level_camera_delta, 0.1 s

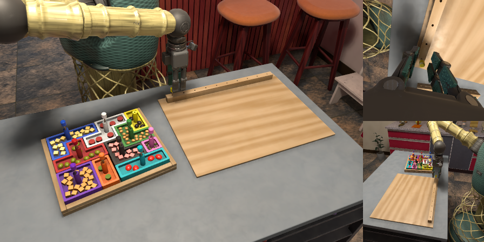R -7 663 900, 0 100 0, 37 0 -93, 32. Base. Camera 748, 1 69 73, 100 -2 0

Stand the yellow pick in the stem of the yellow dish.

R500511500 B500500500
